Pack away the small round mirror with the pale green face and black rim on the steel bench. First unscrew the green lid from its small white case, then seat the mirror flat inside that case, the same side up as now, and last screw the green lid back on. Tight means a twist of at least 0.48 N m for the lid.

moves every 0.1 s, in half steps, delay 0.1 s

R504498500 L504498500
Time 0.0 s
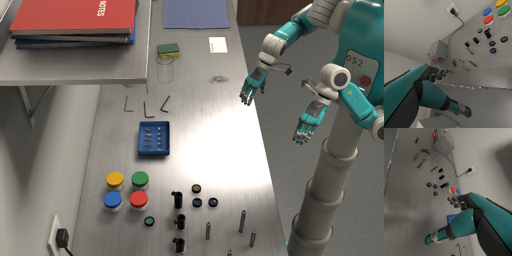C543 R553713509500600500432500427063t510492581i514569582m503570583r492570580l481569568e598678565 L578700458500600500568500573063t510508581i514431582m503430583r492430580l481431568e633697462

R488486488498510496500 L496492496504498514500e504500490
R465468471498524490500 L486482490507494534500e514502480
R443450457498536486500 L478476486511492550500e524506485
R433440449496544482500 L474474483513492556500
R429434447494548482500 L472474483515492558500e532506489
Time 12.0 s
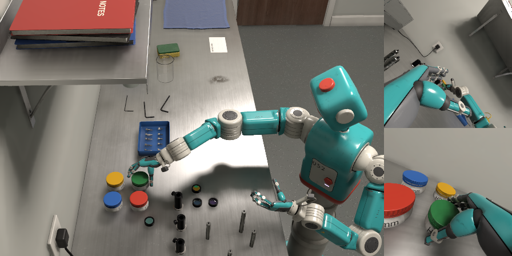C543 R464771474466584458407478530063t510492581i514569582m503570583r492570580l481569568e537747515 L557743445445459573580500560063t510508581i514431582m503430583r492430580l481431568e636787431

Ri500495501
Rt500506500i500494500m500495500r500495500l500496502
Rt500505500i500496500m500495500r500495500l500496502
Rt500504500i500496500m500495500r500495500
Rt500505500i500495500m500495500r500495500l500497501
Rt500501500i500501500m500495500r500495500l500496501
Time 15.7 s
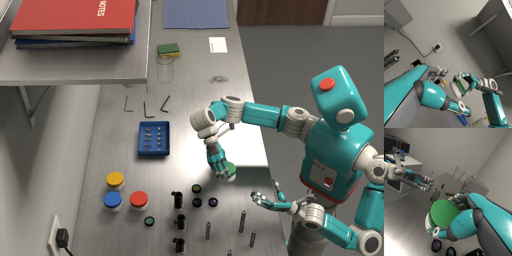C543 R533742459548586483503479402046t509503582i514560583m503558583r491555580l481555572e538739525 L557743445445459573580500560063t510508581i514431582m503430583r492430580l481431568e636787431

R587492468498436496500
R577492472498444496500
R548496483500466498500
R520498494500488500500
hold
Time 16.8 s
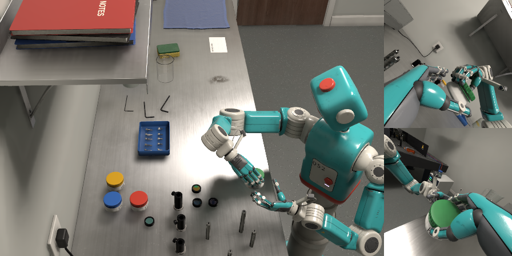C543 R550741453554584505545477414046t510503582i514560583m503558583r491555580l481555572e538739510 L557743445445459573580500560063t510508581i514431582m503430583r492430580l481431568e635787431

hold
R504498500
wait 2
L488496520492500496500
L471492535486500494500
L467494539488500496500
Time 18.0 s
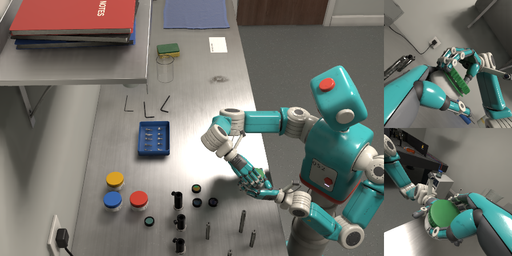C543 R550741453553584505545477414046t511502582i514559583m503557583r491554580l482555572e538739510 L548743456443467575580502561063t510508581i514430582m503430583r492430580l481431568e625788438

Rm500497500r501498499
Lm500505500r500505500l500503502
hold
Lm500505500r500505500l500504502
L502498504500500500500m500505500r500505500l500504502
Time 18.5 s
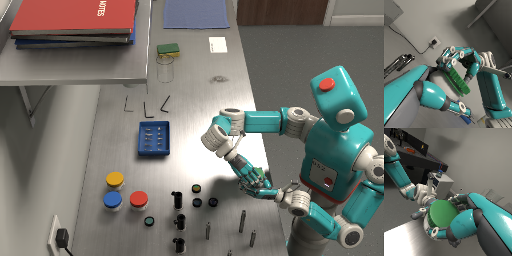C543 R550741453553584505545477414046t512502582i514558583m502557583r492553580l482555572e538739510 L548743456443467575580502561063t510509581i514431582m503435583r492434580l481434569e625788439

Rt497521498i500491500m501497499r500499500 Lm500505500r500505500
Lm500505500r500505500l500503501
L504498502m500505500r500505500l500504501
Lm500505500r500505500
Lm500505500r500505500l500508501
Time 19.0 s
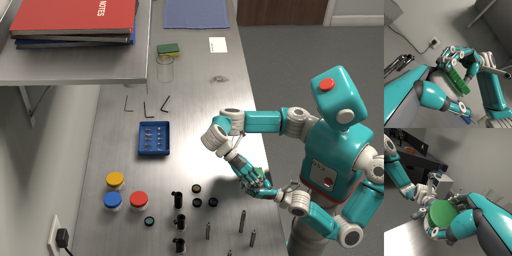C543 R550741453553584505545477414046t511502582i514558583m503557583r492553580l482555572e538739510 L548743456443467575580502561062t510509581i514431582m503443583r492443580l481441571e624788439

Lm500505500r500505500
Lm500505500r500505500l500506500
Lm500505500r500505500l500505500
Rt496521498 Lt500496501m500501500r500499500l500501500
Lt500479503i500509502m500503499r500496500l500494500
Lt501462499i499518503m500508497
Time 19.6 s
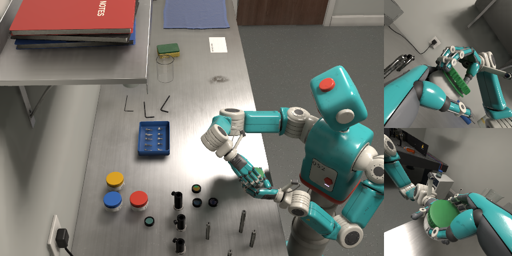C543 R550741453553584505545477413046t511502582i514558583m503557583r492553580l482555572e538739510 L548743456443467575579502561058t511507582i514431582m503448583r492447580l481449572e624788439

Lt502454493i499526502m500513496
Lt502461492i499527501m500515495r500503500
Li499523502r500505499
Lr500503500
Lm501515495r500497500
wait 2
Rt498511500i500496500m500498500r500499500 Lt501467493i498522501r500504500
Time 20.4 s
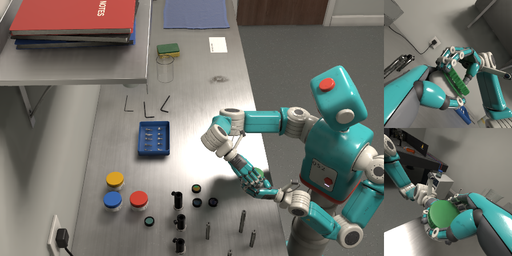C543 R550741453554584505545477413046t510501582i514558583m503557582r492553580l482555572e538739510 L548743456443467575579502561042t511493583i515434583m502449583r492444580l481443572e624788439

Rt499500500i500499500m500499500r500499500 Lr500506500
Rt500498500i500502500m500502500r500502500l500502500 Lr500504500
Rt500497500i500505500m500505500r500505500l500504500 Lt501466493r500497500
Rt499492499i500510499m500513500r500516500l500512496
Rt499492499i500509499r500513500l500511496
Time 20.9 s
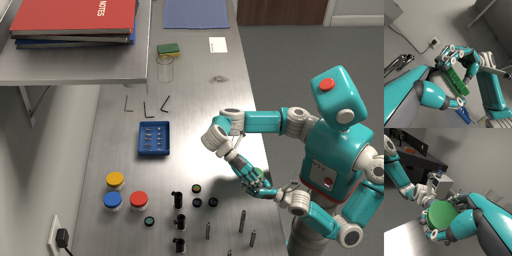C543 R550741453554584505545477414058t511495581i514564583m503563583r492559580l481561571e538739510 L547743456443467575580502561043t510494583i515434583m502449583r491445580l481443572e624788439

Rl500507497 Lt502466493i498522501m501514495r500503500
Rt500499500r500504500l500504498 Lr501506499
Rt500502501r500503500 Lr500504500
Lm501515495r500497500
R504496502502508510500
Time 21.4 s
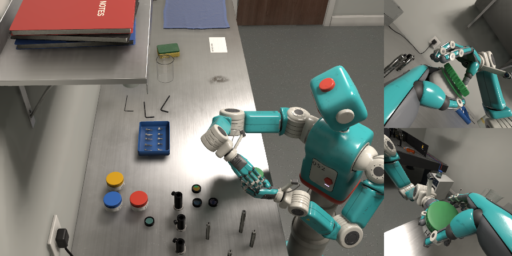C543 R550741453554584505545477414063t510491581i514569582m503570583r492570580l482569568e538739510 L547743456443467575580502561043t510494583i515434583m503449583r492447580l481443572e624788439

R504488502505524526500e502474516
R504482502507538542500 Lt503466493m500514495r500504500
R506478502507548552500 Lr500506499
R506480500509554552500 Li497522501r500504500
R504482500511560544500 Lt503465493r500497500
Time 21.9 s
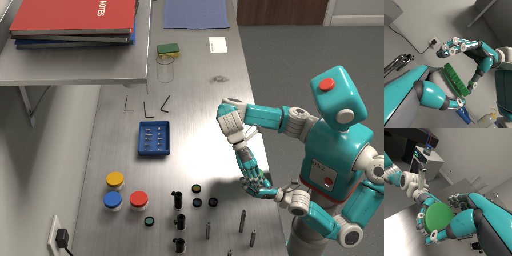C543 R549737453521598498518495402063t510492581i514569582m503570583r492570580l482569568e539731516 L548743456443467575580502561043t510494583i514434583m502449583r491447580l481443572e624788439

R504486500511566534500
R504492500507574526500
R504498502506580516500 Lt503466493r501504500
R504500502502582506500e514468488 Lr501506499
R504502502500576502500 Lt502466493r500503500
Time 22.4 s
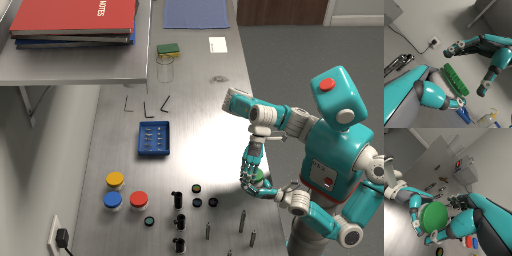C543 R549736453500600500454500411063t510492581i514569582m503570583r492570580l482569568e542722516 L548743456443467575580502561043t511494583i513434583m502449583r492447580l481443572e624788439

R504502500500566500500 Lt502465492i500521501m502514495r500497500
R504502500500548500500
R504500500500524500500
R504500502 Lt501466493m500513496r500505500
hold
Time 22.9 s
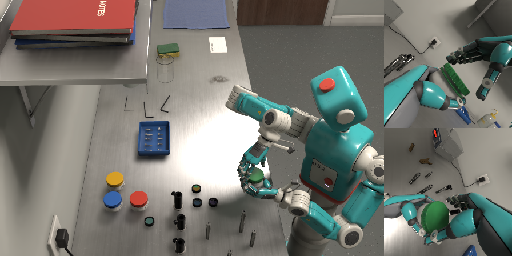C543 R549736453500600500426500433063t510492581i514569582m503570583r492570580l482569568e544718513 L548743456443467575580502561042t511494583i514434583m503449583r492444580l481443572e624788439

Lr500503500
R504500500 Lm501514495r500496500
R504510502 L504498502508500504500
R506518506498500498500t500505501i500495501m500495500r500494500l500496502 L502498504516500508500
R504514506i500493501 Lm501513496r500506499
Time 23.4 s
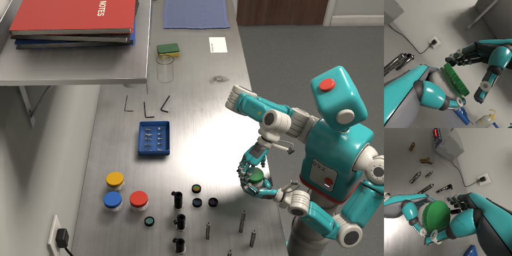C543 R549738454500600500426500433063t510492581i514569582m503570583r492570580l482569568e544719513 L548743456444463574580501561042t510494583i514434583m502449583r492444580l481443572e624789440

Rt500507500i500493500m500495500r500494500 L502498502504500502500
R504500500t500505500i500496500m500495500r500494500 L504498500
Rt500505500i500496500m500495500r500494500l500497501 Lm501514495r500496500
Rt500506500i499500500m500495500r500494500l500488503
Rt500501500m500495500r500495500
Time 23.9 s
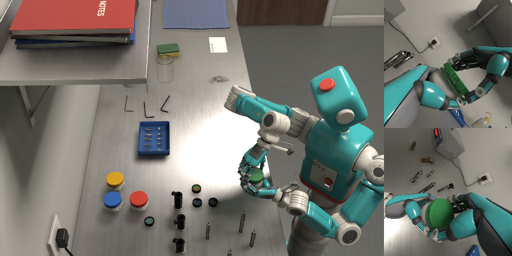C543 R549739454501600500426500433052t510500582i514562583m503561583r492559580l482563570e543720514 L547743456445460573580500561042t510494583i514435583m503449583r491445580l481443572e624790442

Rt500508500i500495500m500498500l500496501 Lm500513496r501505500
Rt501525498i500485500m500494500
Rt503540490i500477498m500489499
Rt503544485i499475497m500487498r500493500 Lm500514495r500497500
R502498498i499474496m501486497l500499500
R500498498500496502500
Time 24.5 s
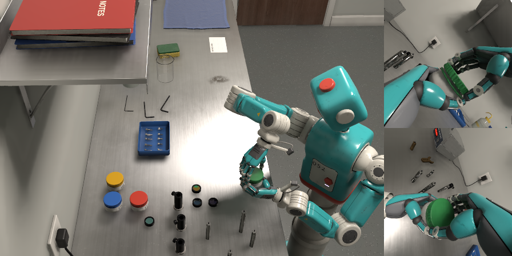C543 R549739454501600500426500433047t511503582i515561583m502561583r492556580l482556572e543720514 L547743456445460573580500561042t510494583i514435583m503449583r492446580l481443572e624789442

R500498498500476502500m501486498r501493499 Lm501513496r500505500
R500498498500452500500t502543484r501494499
R502498498500432500500r501497499
R504498498500422500500t496543483m501488498r501501500 Li498521501m500514495r500496500
R504498496500424500500t491543483i501474496r501503500e492520510
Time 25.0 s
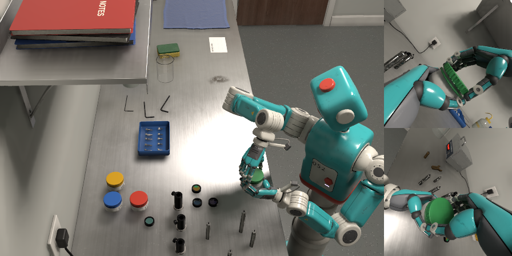C543 R549739454501600500454501411045t520504582i512560582m501558582r491551580l482555572e541725517 L547743456444460572579500561042t510494583i514435583m503449583r492447580l481443572e624790442

R506498496498434500500t488542484i502473496
R506498496498458500500m504489499r501498500 Lt504466493m500513496r500506499
hold
Rt484540484i506472495m505489498r500499500
Ri506471495m506488498r500502500 Lt505466492m500515495r500496500
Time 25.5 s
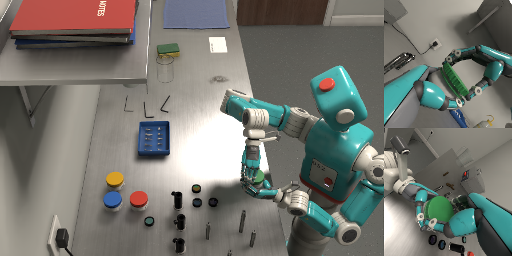C543 R548739453501600500487500401043t525506581i508560582m499557583r492552580l482555572e540727518 L547743456443460571578500563043t509494583i515434583m503448583r491447580l481443572e624790443

hold
R508498498500484500500
R508498498500466500500i503472495r500498500 Lt505467493m500513496r501505500
R508498498500454500500r500496500
R508498498500450500500r500498500
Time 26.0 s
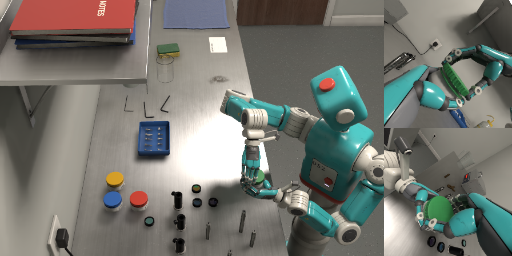C543 R548739453500600500495500400043t525506581i511561582m500557583r492553580l482555572e540727518 L548743456442460571578500563042t509493582i515434583m503448583r492444580l481443572e624790443

R508498498500458500500r500502500 Lt506466492i497521501m500514496r500496500
Rt493543483i501475496m503488497r500501500
Rt499543484i499477497r501494499
Rt506541485i497478497 Lt501467493m501512497r500506500
Rt512540487m497486498
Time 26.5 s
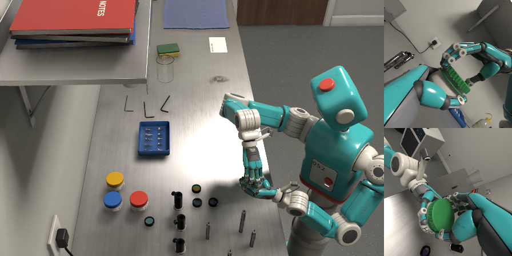C543 R549739453500600500521500402044t497505580i520558583m508560583r492556580l482555572e540729516 L547743456444460573579500561041t514493583i512434583m502449583r492443580l481443572e624789442

R502498500500494500500t515540487i495480497 Lt498467493i501521502m501512496
R502498498500476500500t517541486i494480497r500493499 Lt498466492m501513495r500495500
R504498498500454500500
R504498498500434500500t515542485i495478497 Lt498466492r500496500
R506498498500422500500 Lm501511496r500506499
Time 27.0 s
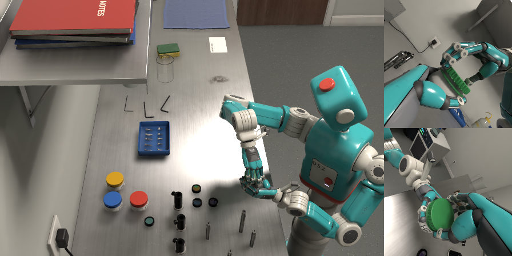C543 R549739453500600501542501409047t507503582i517559583m505560583r491553580l482555572e539730513 L547743456445460573580500560042t512493583i513434583m502449584r492443580l481443572e624789442

R508498498498416500500i497476496m499486497r500501500e505500448
R510498498498416500500i498475496r501504501e509498444
R510498500500416500500e515494440 Lm500513496r500496500
R508498500500416500500t502544484m500488498r501498500
R508496502500424498500m500489498r500494499
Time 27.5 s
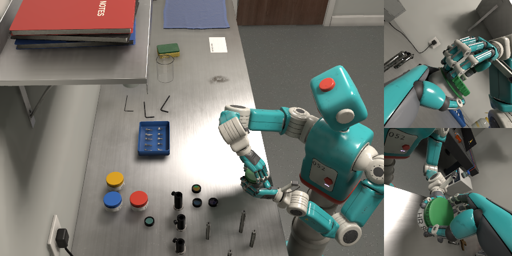C543 R549739453500600501588501453047t514502582i514560583m504558582r492555581l482555572e541730503 L548743456444460573579500561042t509494582i514435584m503449583r491446580l481443572e624789442

R510498502500438498500t500535491i500481498m500491499r500496499e523472462 Lm501512496r501506500
R508498502500462500500t500513500i500494500m500497500r500501500e518470482 Li499522501
Rt500499500i500501500m500501500r500504501l500501500
Rt500497499i500503500m501503500r500506501l500503500 Li498520501m500513496r500496500
Rt500496499i500505500m501506500r500507500l500504500
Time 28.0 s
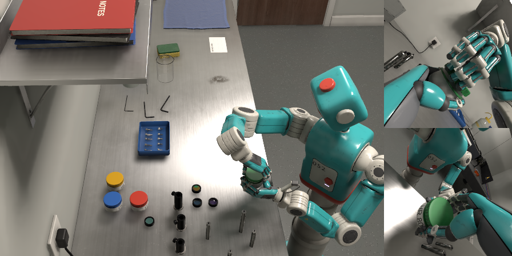C543 R550739453500600501600500495050t515500582i515561583m503559583r492555581l482556572e545725495 L548743456444460573579500561042t509494582i515435584m503449584r492447580l481443572e624789442

Rt498486497i500508499m500511500r500514500l500510496
Rt496488497m499508500r500512499l500509496 Lt503466493m501512496r500506500
Rt496495499i499504499
Rt497502501l499505498
Rt499504502l499504498 Lt504465492m500513496r500496500
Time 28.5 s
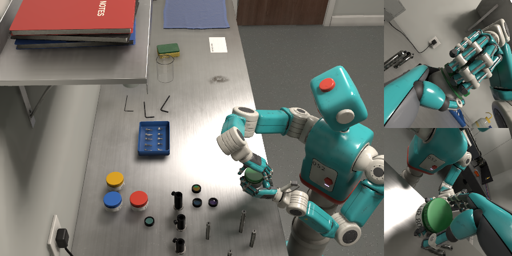C543 R550739453500600501600500495063t511488580i514569582m503569583r492570580l482565569e545725495 L547743456445460573580500561042t509494582i514435584m503449584r492447580l481443572e624789442

hold
Rt500502501
R504498502500502500500 Lt504466493m501511497r500506499
R504494504500516500500
R502488506500532500500
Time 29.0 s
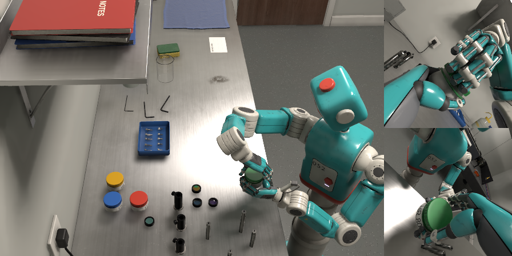C543 R550739453500600501600500495063t510492581i514569582m503569583r492570580l481569568e545725495 L547743456445460573580500561042t510494582i514435584m502449584r492444580l481443572e624789442

R502490506498552500500 Lt503465492i499519501m501512496r500496500
R502496504498570500500
R504500502500588500500e487498562
R504500500500602500500 Lm500511496r500505500
R504498500500610500500
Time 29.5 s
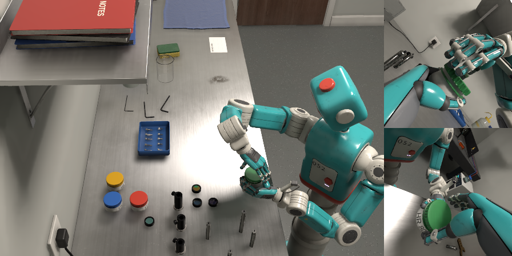C543 R549737454500600500584500446063t510492581i514569582m503569583r492570580l481569568e542725507 L547743456445460573580500561042t511494582i514435584m503449584r492443580l481443572e624789442

R504498500500610500500
R504498500500610500500e509480542 Lt502465492m501512496r500496500
R504500500500610498500
R504500500498610498500
R504498500498610500500 Lt502466493m500511497r501506500
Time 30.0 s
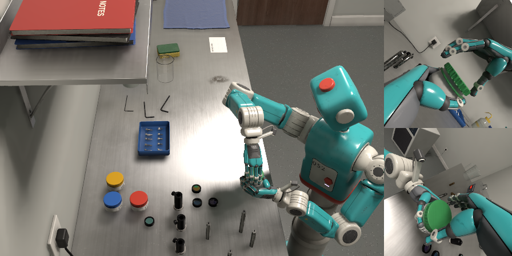C543 R549737454500600501502501400063t510492581i514569582m503569583r492570580l481569568e543721520 L547743456445460573580500561042t511494582i514435584m503449584r491444580l481443572e624789442

R504498500500612500500e526454481
R504498500500612498500
R504498500498612500500 Lt502465492m501512496r500495500
R504498500498608500500e537458445
R504498500498598500500
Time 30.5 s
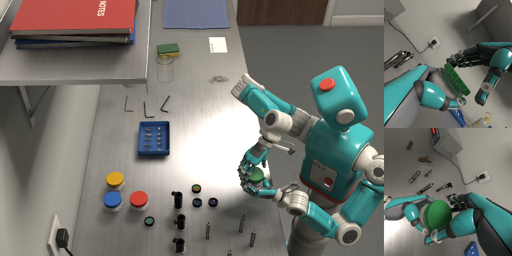C543 R550737454500600500417501444063t510492581i514569582m503569583r492570580l481569568e550710515 L547743456445460573580500561042t510494582i514436584m503449584r492446581l481443572e624789442

R504498500500580500500 Lm500511496r500506499
R504500500500548500500 Lr500506499
Lr500506499
Lm500512496r500496500
R502498502
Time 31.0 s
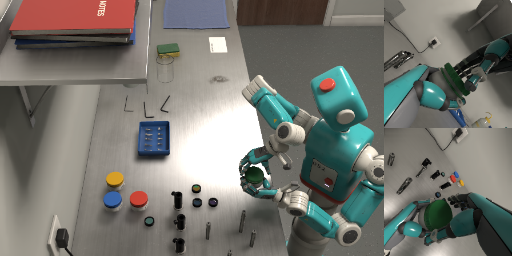C543 R550737453500600500400500498063t510492581i514569582m503569583r492570580l481569568e556705506 L547743456445460573580500561041t510494582i514436584m503449584r492447580l481443572e624789442

Lm501512496r500498501
R502502500 Lm501511497r500506500
R502508500
R502508502t500505501i500492501m500495500r500494500l500497502 Lr500504500
Lm501512496r500496500
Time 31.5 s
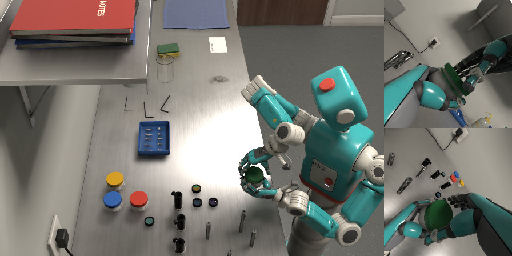C543 R549738454500600500400500497063t510492581i514569582m503569583r492570580l481569568e555706506 L547743456445460573580500561041t510494582i514436584m502449584r491447580l481443572e624789442

Rt500506501i500493501m500495500r500494500l500496502
Ri500494500m500495500r500494500l500496502
Rm500495500r500494500 Lm500511497r501506499
Ri500501500m500495500r500494500l500497501
Rt499496499i500501500m500495500r500494500l501496501 Li498518501r500504500
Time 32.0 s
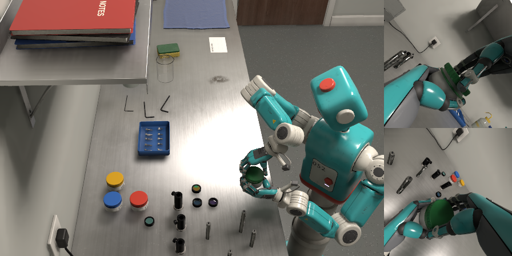C543 R549738454500600500400500497053t510499583i514561583m503562583r492560580l481563571e555706506 L547743456445460573580500561042t510494582i514436584m503449584r492445580l481443572e624789442

Rt500506501i500494501m500498500r500496500l500494501 Lt503465492i498519501m501512496r500496500
Rt501525499i500484499m500493499
Rt502542493i500476497m500489499 Li499518501r500497500
R504500500t503543490i499475496m500487498r500493500 Lm500511497r500506500
Rt502541489i499474495m500486498l500499500
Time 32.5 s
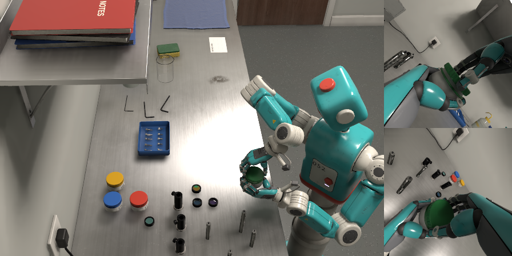C543 R549738454500600500400500497048t510502583i514560583m503560583r492556580l482556572e555706506 L547743456445460573580500561042t510494582i514435583m503449584r492443580l481443572e624789442

R504498500500484500500r501492499
R504498500500456500500 Lm501512496r500495500
R504498502500428500500e475518539
R502500502500410500500
R504498502500400500500 Lm500511497r500506499
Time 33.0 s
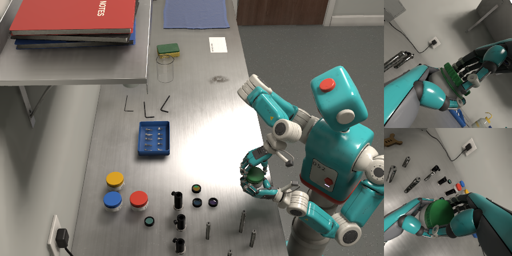C543 R550738454501600500405501470048t512502583i513560583m502560583r491554580l482555572e552707511 L548743456444460573580500561042t510494582i514435583m503449584r492444580l481443572e624789442

R504498502500396500500t499541489 Lr500506500
R504498500500394502500e471544535 Lr500506500
R504500500500394502500 Li499519501m501512496r500496500
R504500502500394500500
R504498502500394500500
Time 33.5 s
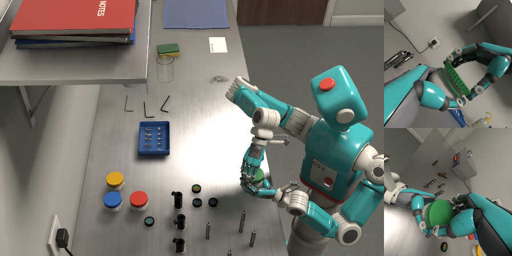C543 R550738454501600500476501403048t511502583i513559583m502560583r491554580l482555572e543720521 L547743456444460573579500561042t510494582i514435584m503449584r491445580l481443572e624789442

R502498502500394502500 Li498518502m500511497r501506500
R502498500500394502500t499541489e491518464
R504498500500394500500
R504498502498392500500 Lt504465492i499520501m501512496r500496500
R504500502498392500500
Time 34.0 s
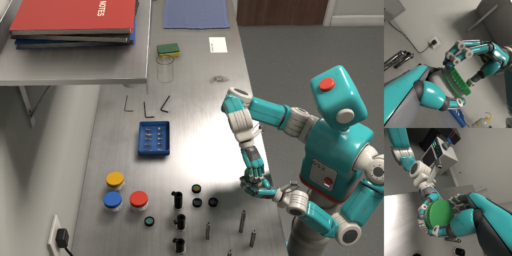C543 R549738454501600501556500417048t511502583i513559583m502560583r491554580l482555572e541724515 L547743456444460573579500561041t510494582i514436584m502449584r492447580l481443572e624789442

R504500502498394502500t498541489
R504498502500408502500e520494424 Li498517500r500506499
R504500500500430500500
R504500502500446500500t503541489e525476461
R504498502500460500500e531460475 Li500517501m500515495r500497500
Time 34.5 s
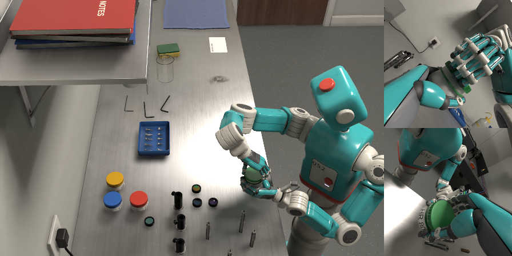C543 R549738454500600500599500487048t506502583i514559583m503560583r491555580l482555572e544725498 L547743456444460573580500561038t511492583i513439584m503448584r491446580l481443572e624789442

R504492502500478502500t505542489i500476496e528462485
R504490502e518478488
Rt506542489 Lt501467492i499517501m501513496r501506500
hold
Rt507542489 Li499519501m501514496r500503500
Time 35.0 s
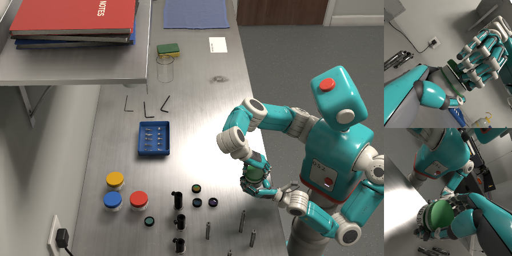C543 R549737454500600501600500506047t506502583i515558583m503560583r492555580l482555572e549718495 L547743456445460573580500561039t512492583i513437584m503448584r492445580l481443572e624789442

Lr500496500
hold
Lt500467492r500501500
Li500518501m500513496r500506500
R506500504
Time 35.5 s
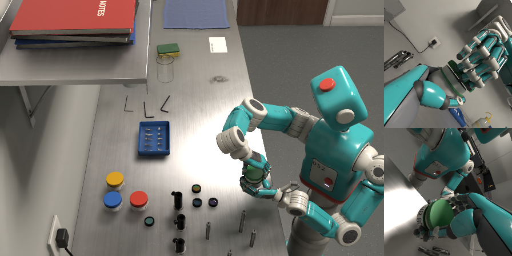C543 R549737454500600501600500506048t510502583i515559583m502559583r492554580l482555572e549718495 L547743456445460573580500561040t511492583i513437584m503448584r492444580l481443572e624789442

Rt505542489 Li499519501m500514496r500501500
Lr500496500
hold
Lr501502500
R504498502498502500500t501540490i498476496m501489498r500496500 Li500517501m501513496r501506499
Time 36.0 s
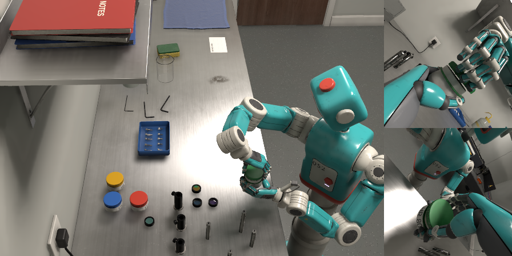C543 R549737454500600501600500506048t512501583i515559583m502559583r492553580l482555572e549718496 L547743456445460573580500561040t510492583i514437584m502448584r491443580l481443572e624789442

R504484502498516500500t500534493i498480497m501490498r500497500
R502466506500536500500t499530496i499482498m501491499 Li499518501m501515496r500501500
R488466524500552500500t498527497i500483499m501492499 Lr500498500
R469478545500562500500t497525498i500484499m501493499
R453490563500568500500t497524498 Lr500502500
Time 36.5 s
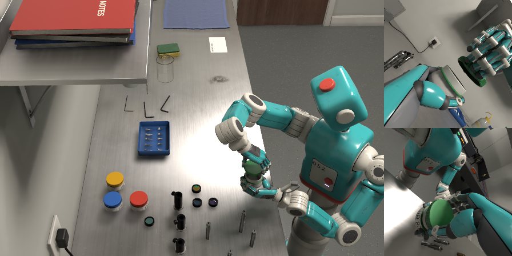C543 R548732456500600500599500484048t512501583i514559583m503559583r491554580l482555572e548716500 L547743456445460573580500561039t510492583i514437584m503448584r492445580l481443572e624789442

R447500569500572500500t499523498i499485499 Li499517501m500513496r500506500
R451516563500572500500t500523499i499486499m500494499 Li499518501m500514496r500504500
R461534549502570500500i499487499 Lr500499500
R477558534502570500500t501522499 Lm500515496r500496500
R488578520500572502500r501497500 Lr500499500
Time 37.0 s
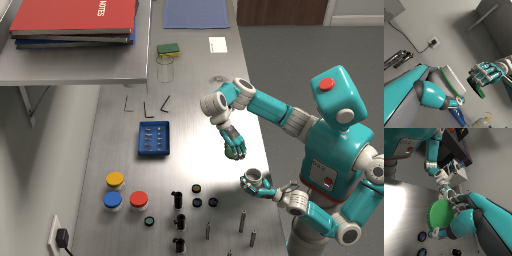C543 R534736472501600500565500424049t509500583i513558583m503559583r491554580l482555572e543723528 L547743457445460573580500561039t510492583i514437584m502448584r491445580l481443572e624789442

R494590512500572502500 Lt502467492i499517501m501513496r501506499
R498596508500570500500
R500596506500560500500 Li499518501m501514496r500502500
R500592506500544500500 Lr500497500
R502582504500526500500
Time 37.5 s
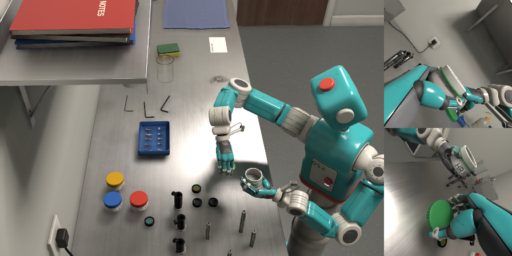C543 R532757475500600500516500401049t510500583i513558583m503559583r492554580l482555572e544735540 L547743457445460573580500561039t510492583i514437584m503448584r492446580l481443572e624789442

R504572502 Lr500502500
R504554500 Li499516501m501513496r500506500
R502538500t501518500i500490500m500495500
R502520500t500508501i500496500m500498500r500499500 Li499518501m500514496r500499500
Rt500499500i500501500m500501500r500501500l500501500 Lm500515496r500495500
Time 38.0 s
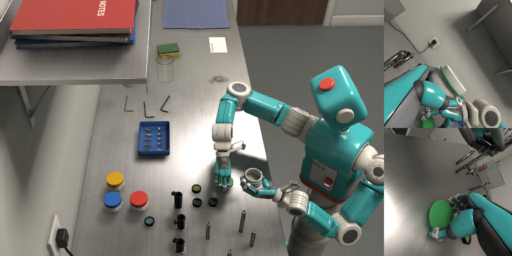C543 R532774475500600500504500400049t510500583i514558583m503559583r492554580l482555572e545741544 L547743456445460573580500561039t510492583i514437584m503448584r491446580l481443572e624789442

Rt500497500i500503500m500503500r500503500l500503500 Lr500497500
Rt500496500i500505500m500505500r500505500l500505500 Li499516501m501513496r501506499
Rt500496499i500508500m500510500r500514500l500512496 Lr501506499
R504498502m500508500r500512500 Li499518501m501514496r500504500
Rt500497499i500505499 Lm501515496r500498500
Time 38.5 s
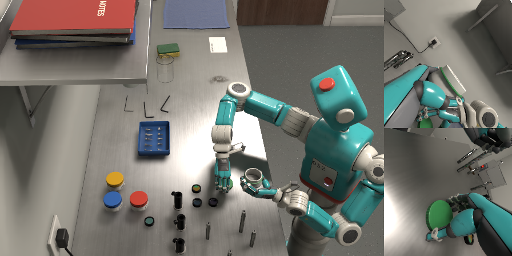C543 R532775475500600500504500400063t510495582i514567583m503567583r492564581l482565570e545741544 L547743456445460573580500561039t510492583i514438584m502448584r492446580l481443572e624789442

Rr500503499
Rm499500500 Lt503467492r501500500
R504496500 Li499516501m500513496r501506500
R504478500r500501500
R504454500 Li500518501m500515496r500501500
